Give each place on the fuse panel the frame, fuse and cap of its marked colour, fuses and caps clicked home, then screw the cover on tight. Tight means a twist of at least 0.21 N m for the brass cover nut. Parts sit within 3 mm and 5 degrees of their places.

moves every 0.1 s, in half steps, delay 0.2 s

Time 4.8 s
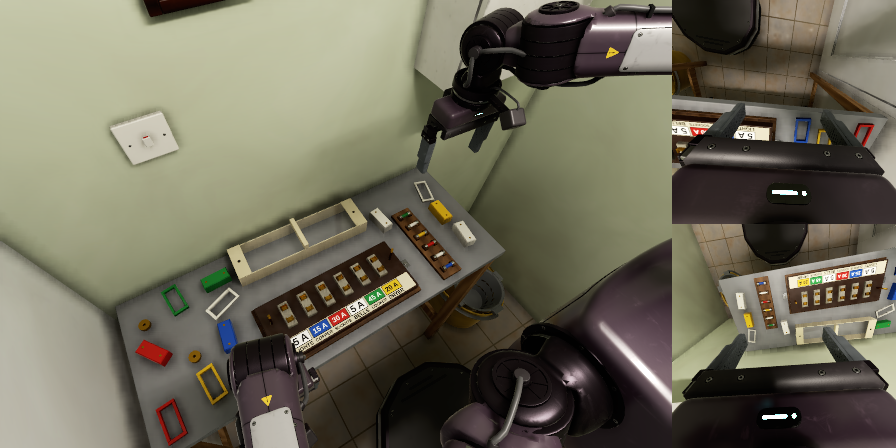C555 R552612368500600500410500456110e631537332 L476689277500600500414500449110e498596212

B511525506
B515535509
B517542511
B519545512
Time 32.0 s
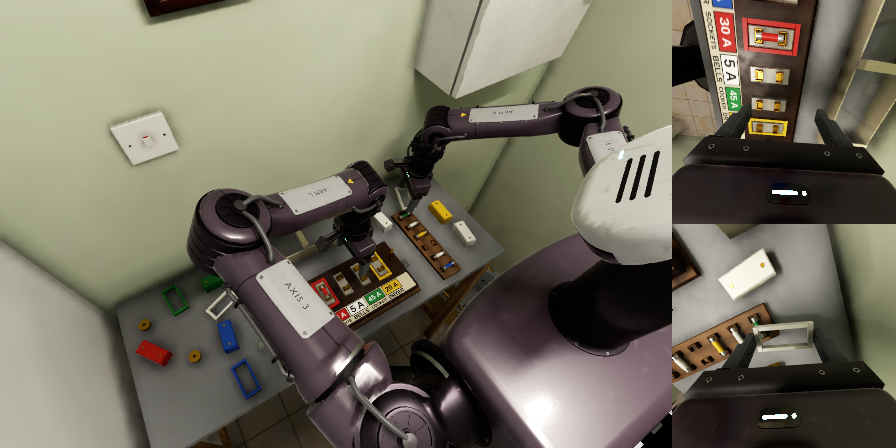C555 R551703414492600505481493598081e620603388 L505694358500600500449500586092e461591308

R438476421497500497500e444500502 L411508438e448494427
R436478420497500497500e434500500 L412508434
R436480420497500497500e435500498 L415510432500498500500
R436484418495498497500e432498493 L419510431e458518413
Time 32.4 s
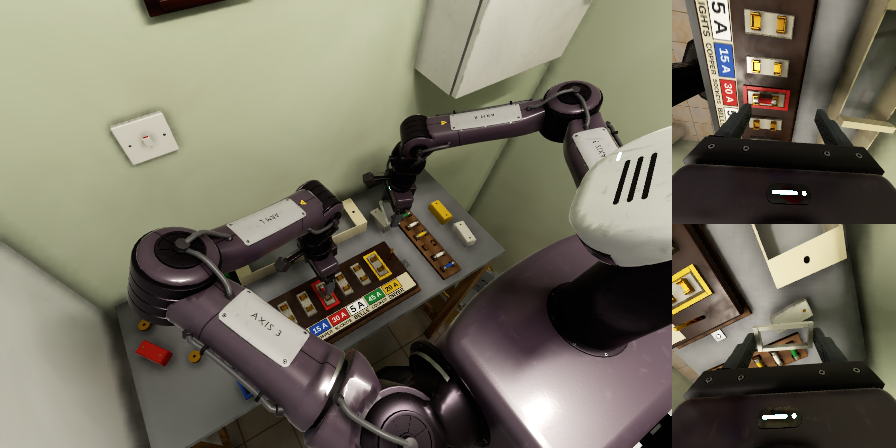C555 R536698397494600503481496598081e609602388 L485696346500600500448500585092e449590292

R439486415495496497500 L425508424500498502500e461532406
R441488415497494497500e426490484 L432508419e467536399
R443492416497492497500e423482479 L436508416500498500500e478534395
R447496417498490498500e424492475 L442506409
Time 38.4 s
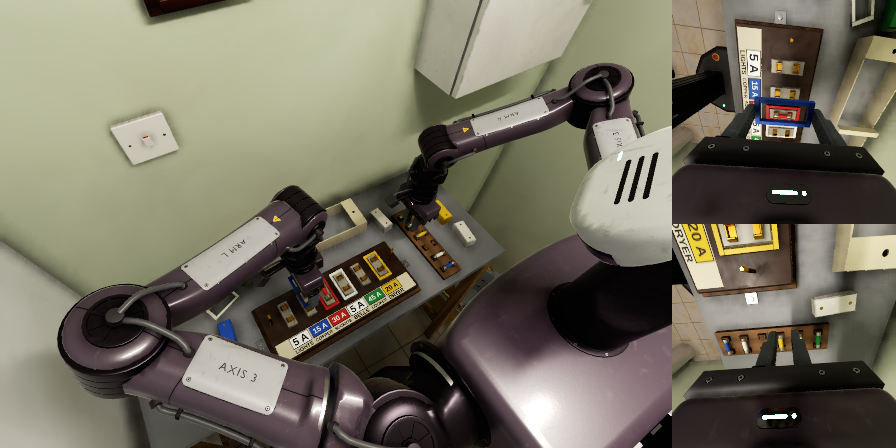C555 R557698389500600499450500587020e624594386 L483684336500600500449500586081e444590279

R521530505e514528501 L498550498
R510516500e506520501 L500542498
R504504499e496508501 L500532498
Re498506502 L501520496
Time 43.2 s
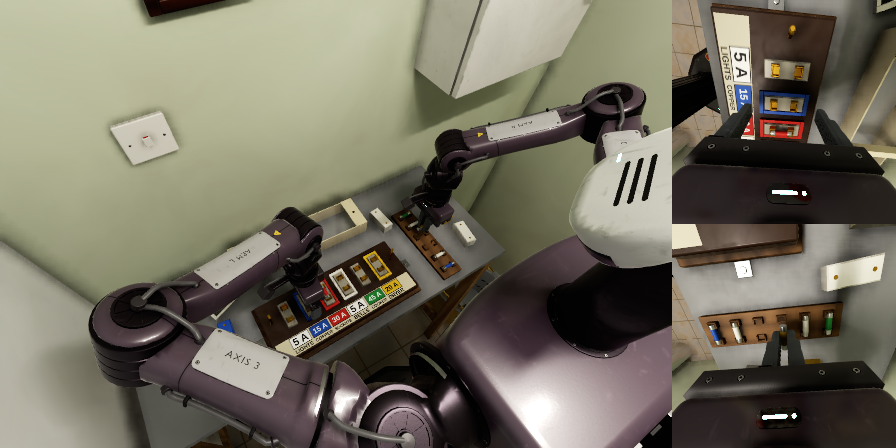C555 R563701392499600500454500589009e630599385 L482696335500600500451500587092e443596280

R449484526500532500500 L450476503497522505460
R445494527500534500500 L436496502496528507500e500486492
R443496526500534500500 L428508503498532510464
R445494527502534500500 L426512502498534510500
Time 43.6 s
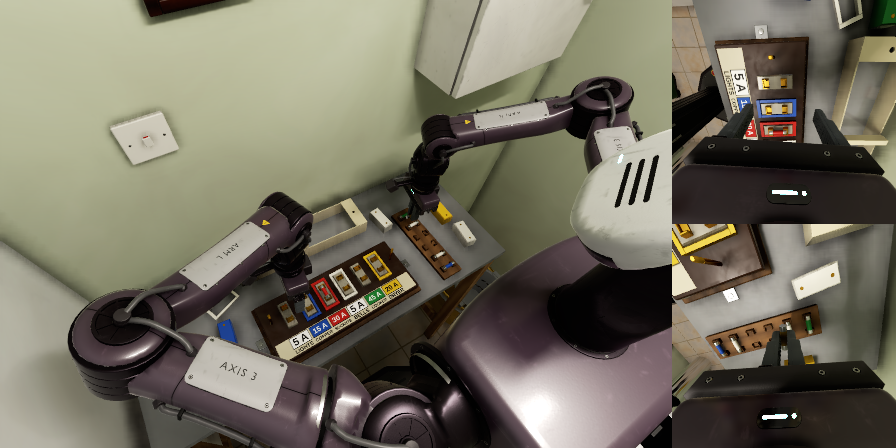C555 R552696398500600500475500597009e620599387 L471690336496600498467500594072e443592277

R447494527502536502500 L426512502498534510500
R450496524502536502500 L426512502500534510500
R451496520500536500500 L426512502500534508500
R457496507500534500500e444494494 L425512504502534509500
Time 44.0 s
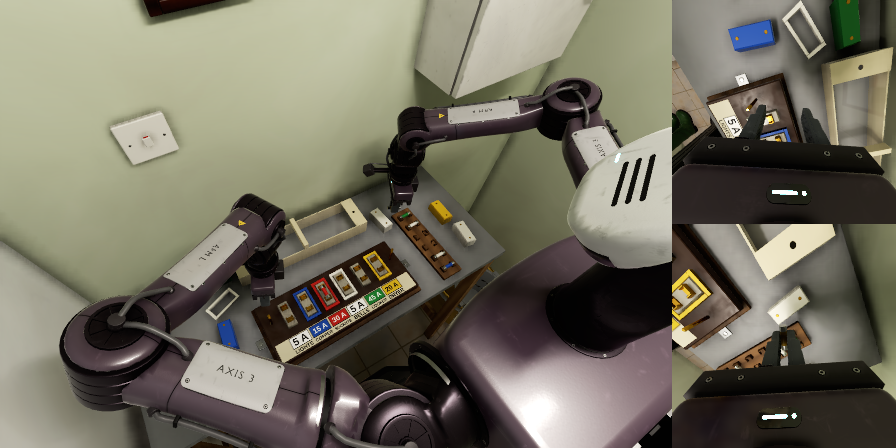C555 R540696404500600500503500600009e608601388 L454693337488599499492500600051e442592274

R464494494502534500500e454488494 L425512506502534511500e493516484
R472492479502536500500e468496495 L427510504502534511500e491528486
R481496465500536500500e476496497 L429510505502536511500e493524484
R490498451500536500500e486492497 L427512504502536511500e494528482
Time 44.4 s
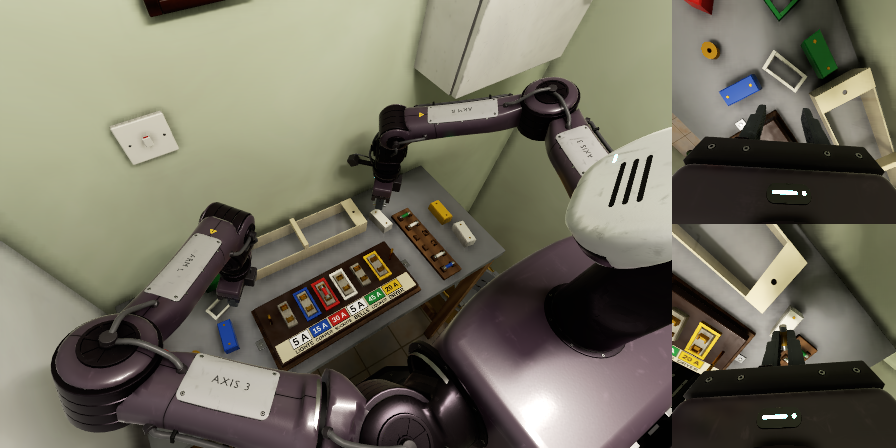C555 R531695403500600500530500595009e599599387 L437696339482598504518500598051e441595270

R495494439500536502500e494496499 L427510506504534509500e495524485
R499496430500536502500e498500500 L427512506504534509500
R502496425500536500500e492492498 L429510507504536509500e499516487
R502496425500534500500e490494498 L431510507507536508500e497524485
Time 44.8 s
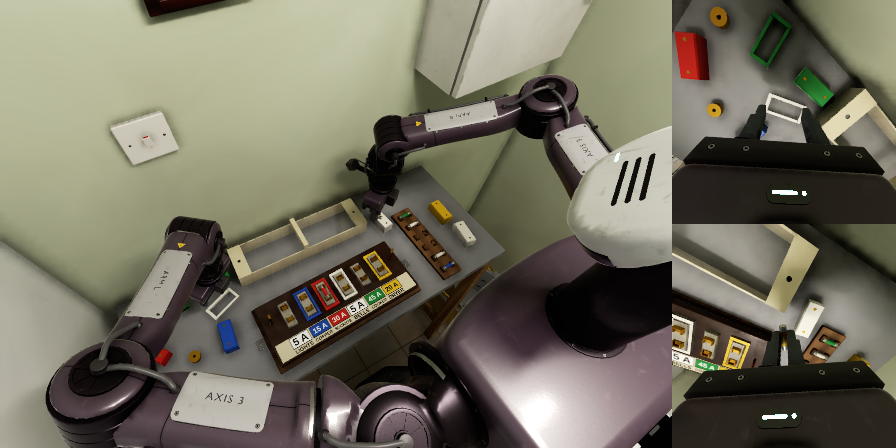C555 R529694390500600500555500584009e599598387 L420699340477597511544500590051e439600265

R502496425498534500500e486500497 L429510507507534508500
R502496427498536500500e484496497 L429510507506534510500
R503500431500534500500e482494496 L433512508507534508500
R505510440500528500500e479502495 L450518505505526505500
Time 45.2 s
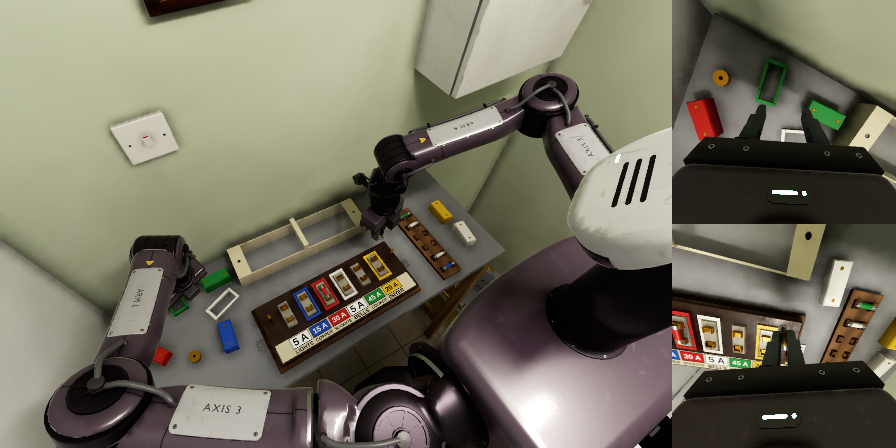C555 R529694374500600500575500566009e596596386 L403702342476595521566500575051e439603262

R504518452500524500500e482516498 L469518503503518505500
R503520470500516500500 L487510503
R504520482498508500500 L498502500502502500500
R504512493
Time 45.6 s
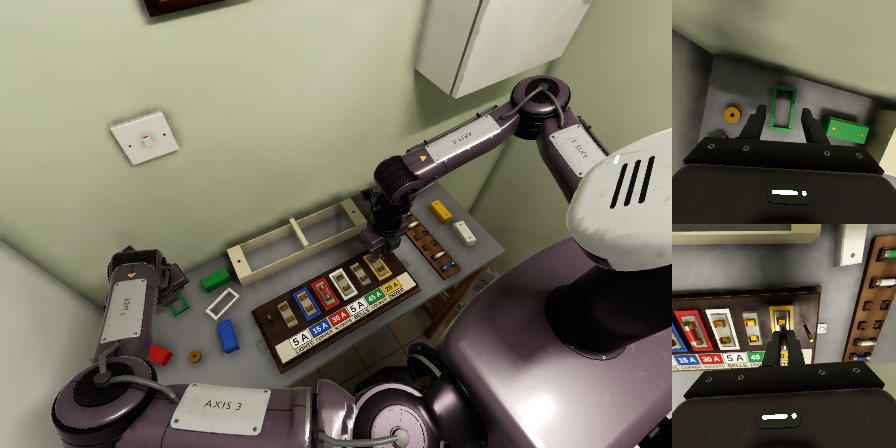C555 R529697363500600500586500551009e593598385 L395706343477594527576500565051e439605263

hold
L504496499
hold
hold
hold
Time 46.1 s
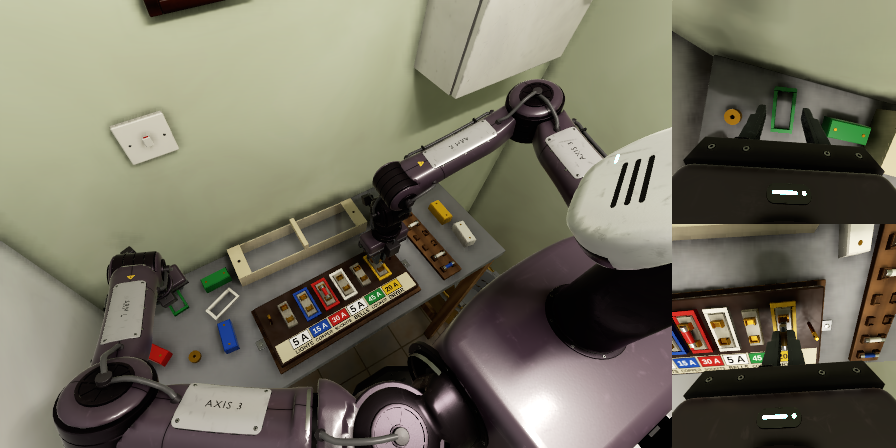C555 R529699362500600500586500550009e593600385 L395706343477593527576500565051e439605263

hold
R504500499 L504496501
R506500501 L506496501
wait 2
R502498498
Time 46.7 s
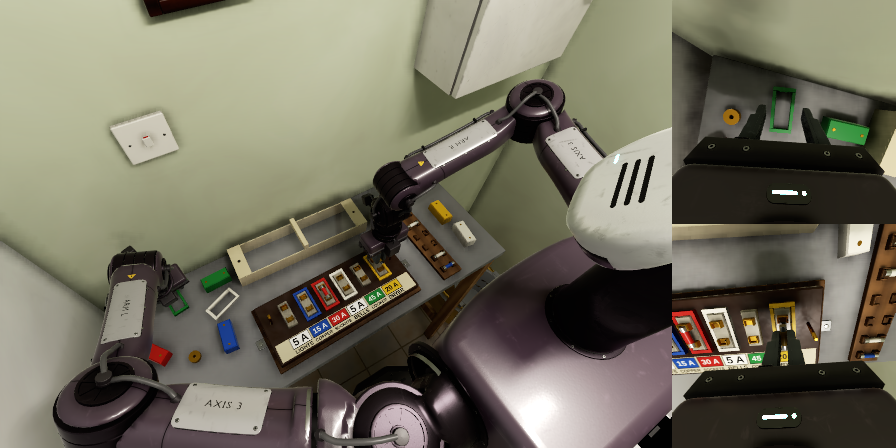C555 R529699363500600500586500550009e593600386 L395706343477593527576500565051e439605263

hold
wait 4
R502506498 L503516497500502500500
R502514498 L503534497500504500500
R502516498 L503538497
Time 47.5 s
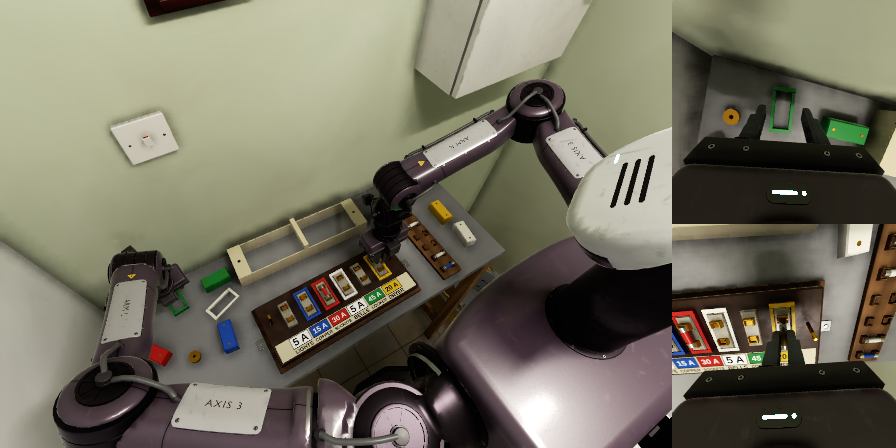C555 R529699363500600500586500550009e593600386 L395707343477593528577500564051e439606263

R502514500502500502500 L502532498
R502512500 L504522499500502502500
R502508498 L504512499500502502484
R502504498
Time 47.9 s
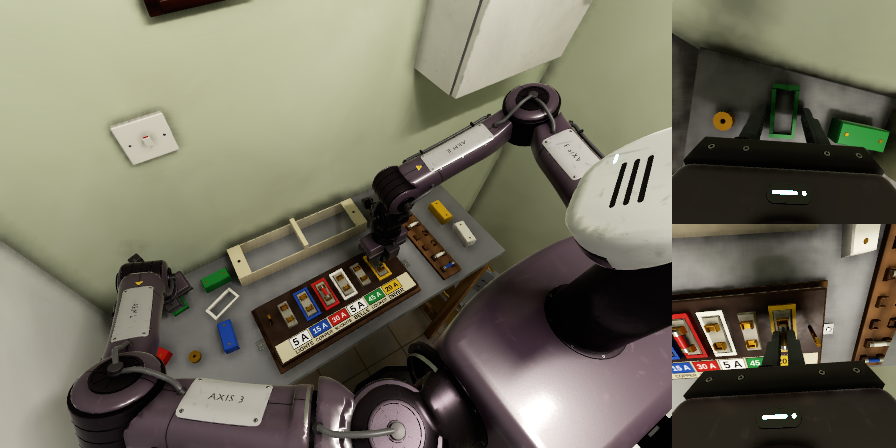C555 R529703363500600500586500550009e592602386 L395715343478593528578500563051e439609266

R502504498
R502510498
R504516499 L502498498
R504518499
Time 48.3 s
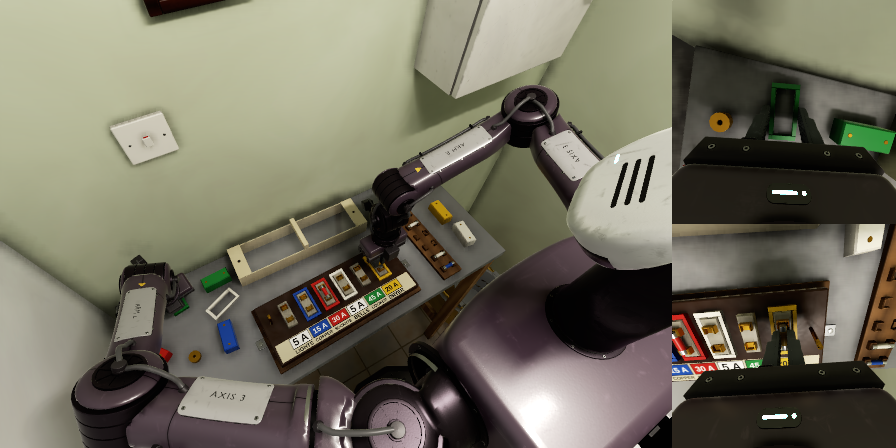C555 R529704363500600500586500550009e592603386 L395716342477593528578500562039e439609266

R504524499 L502498500500500500495
L502498500
hold
R504510499
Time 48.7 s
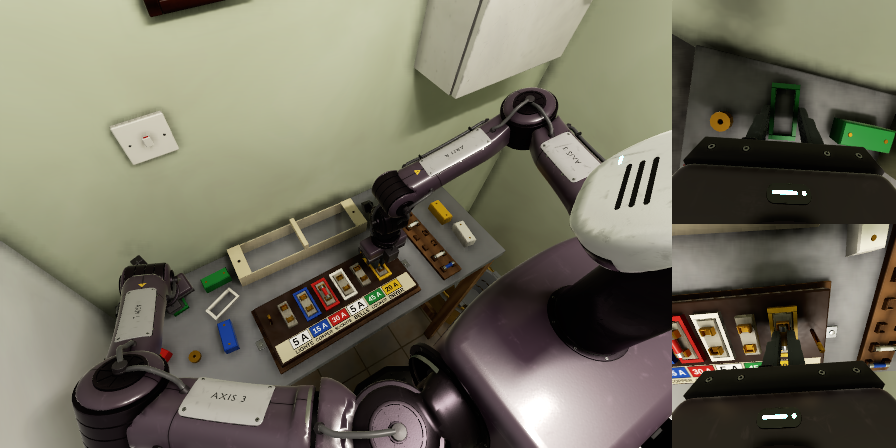C555 R529705363499600501586500550009e592604386 L395716342477593528578500562039e439610266

R504504499
R504498499
R504496499
hold
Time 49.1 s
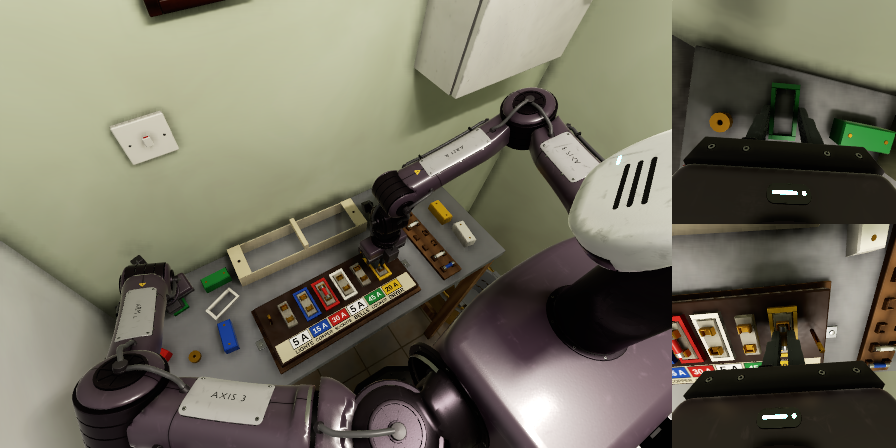C555 R529705363499600500586500550009e592604386 L395716343477593528578500563039e439610266

hold
R504498499500500498511 L502488498
R504502499 L504474499
L504452499
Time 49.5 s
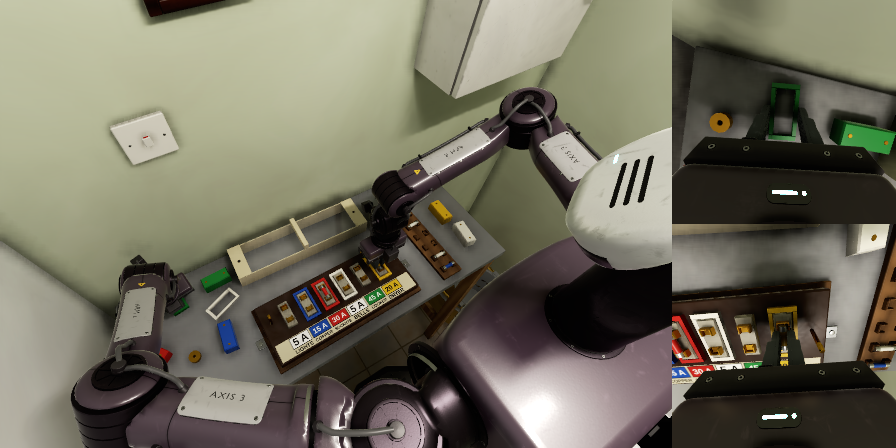C555 R529705363500600501586500550009e592604386 L395715342477593528578500562039e439609266

L506436499
L516430501
R502498500 L531436501
R502488498 L553452503500502500500
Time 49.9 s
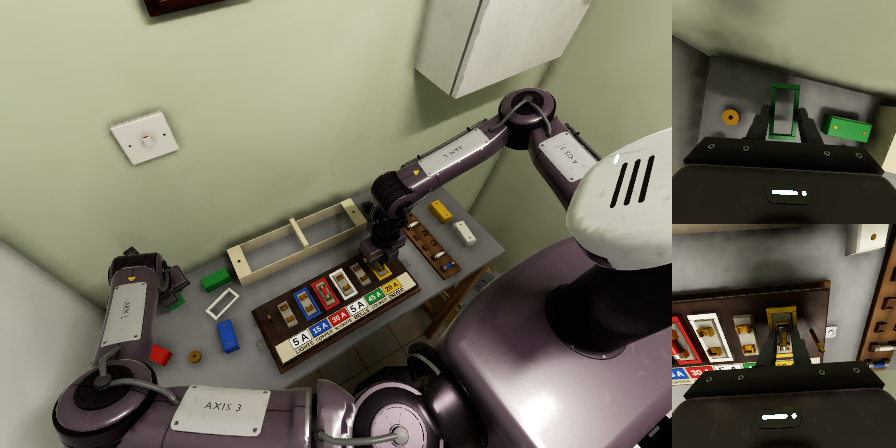C555 R529706363500600501586500550020e592604386 L397703343477593528578500562039e439604261

R502474498 L572468508
R502452500 L590484508500502500500
R502436500 L602494510500504500500
R507432506500496500500e511450496 L606498511500504500500
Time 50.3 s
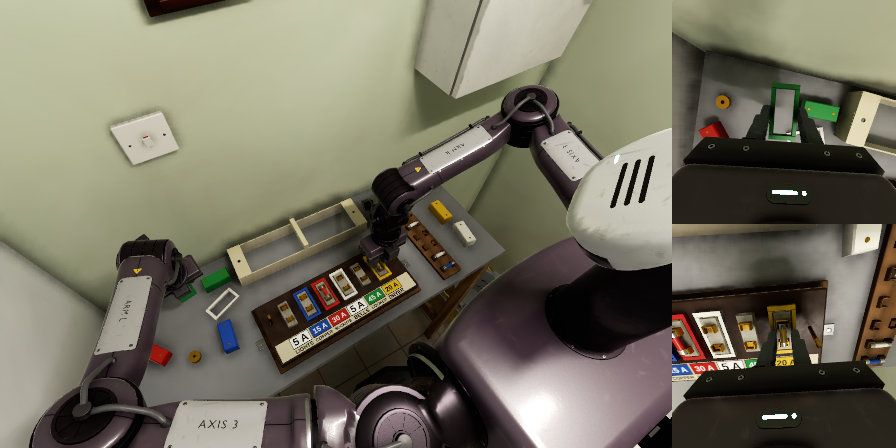C555 R529700363500600501586500550020e593601386 L411696344478593528579500561039e439602256

R510440510498488500500e512438492 L608500510500504498500
R513460517498480500500e512450492 L608500511500504498500
R517482524500474500500e517474498 L608502511500504500500
R521498533500468500500e522492503 L608502511500504500500
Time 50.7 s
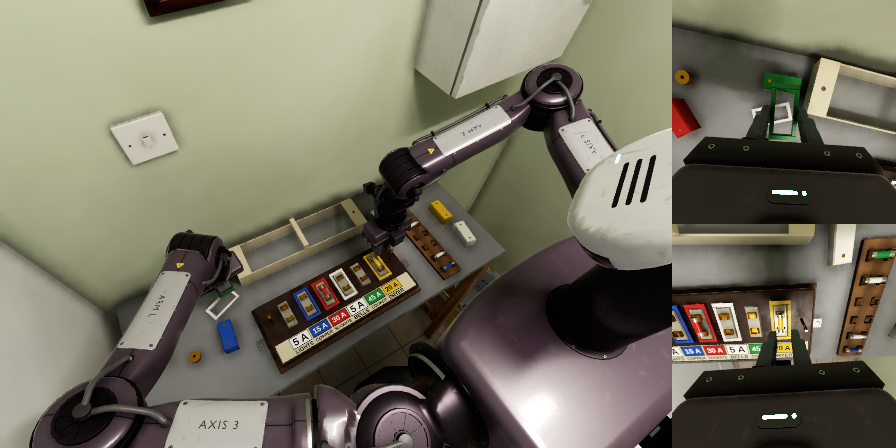C555 R531688365500600500582500558020e596589384 L435696347479593529581500559039e439602258

R523508536500464500500 L608500511498504500500
R522510538500464500500 L608500511498504500500
R525512536500464500500 L607500509500504500500
R523512536500462502500e523508505 L607500509500504500500
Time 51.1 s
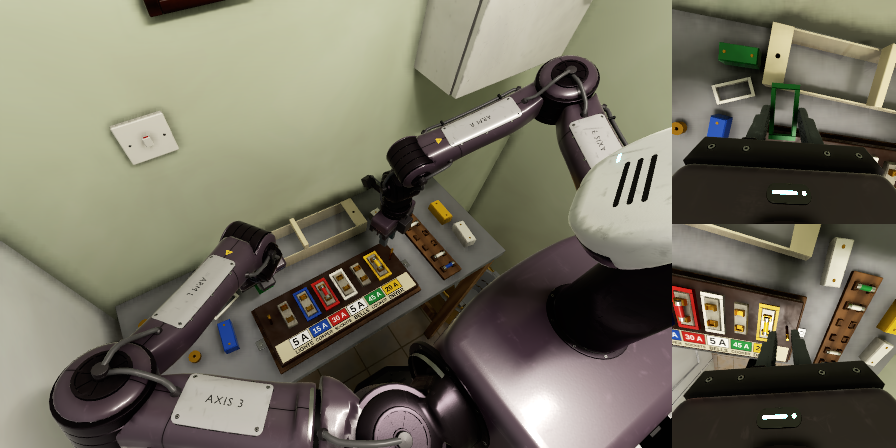C555 R535689373500600500564500577020e601588385 L458696350480593529582500557039e440601269

R523510536500462502500e521510505 L608498510500504500500
R525510536500462500500 L608500511500504500500
R525512536502462500500 L606502511500504500500e541496591
R523512536502464500500 L605500509500504500500e548496588
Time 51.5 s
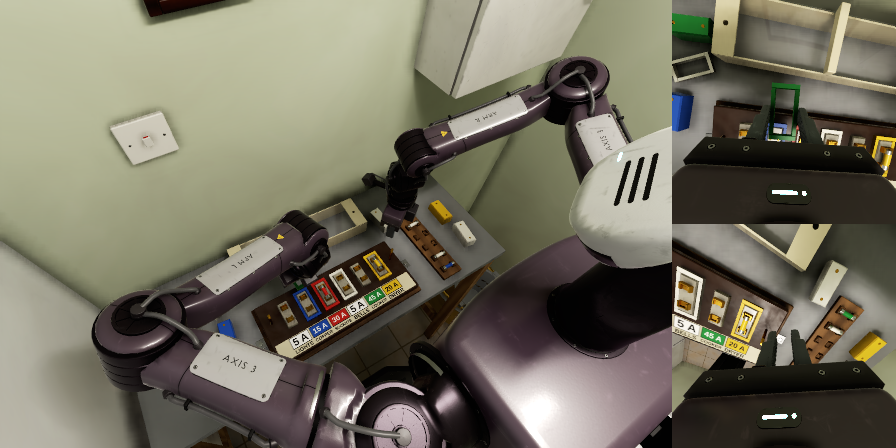C555 R540691381500600500539500592020e606589386 L482696352480593530584500554039e445602286

R523510536500464500500 L607498509500504500500e556504588
R523510536500462500500 L607500509500504500500e569496589
R521510535500462500500 L602502510e576482582
R523510536500462500500 L578508507500502498500e566484562
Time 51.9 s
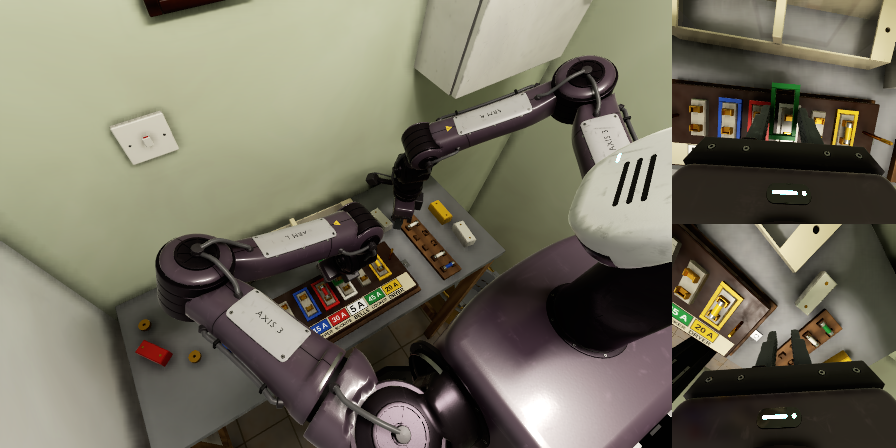C555 R545694390500600500511500599020e610588386 L505697355481593531586500551039e458601307

R521510535500462500500e510510502 L553516501e546496541
R519510535502464500500e515524505 L525512499500502500500e522506519
R519512533502464500500e513522505
R519512533500462500500
